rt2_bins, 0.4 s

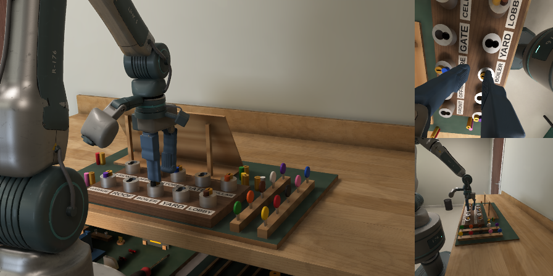R 378 192 78, 0 0 -100, -98 -21 0, 30. Camera -228 -723 498, 61 74 -30, 76 -65 -5

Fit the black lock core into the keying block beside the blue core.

0 132 126 136 128 128 130 185
